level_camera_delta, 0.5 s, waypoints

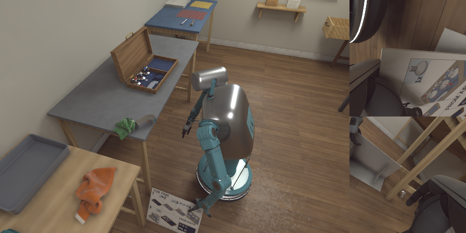R 115 1447 1258, -16 97 -20, -59 -26 -76, 40, tips 15 9 125, 15 84 125, 7 44 74. L 133 1613 672, -72 66 -21, -21 -50 -84, 26, tips 15 -26 124, 21 -67 125, 4 -67 125. Base. Camera 1824, 1 69 72, 100 -1 0

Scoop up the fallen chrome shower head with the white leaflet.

R500500500500500500499t500500500i500500500m500500500 L324498560500500498500t500500500i500500500m500500500 B500500500
